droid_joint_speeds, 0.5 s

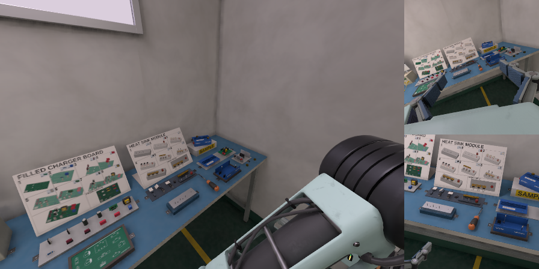R joints 138 35 -11 108 63 104 33, -117 -383 1149, 88 -44 -17, -46 -89 -5, 138. Torso joints 400. Base. Camera -34 56 1569, 46 -78 -42, -86 -50 0

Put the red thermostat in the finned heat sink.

[0.00, 0.00, 0.00, 0.00, 0.00, 0.00, 0.00, 0.00, 0.000, -0.027, -0.159, 0.000]
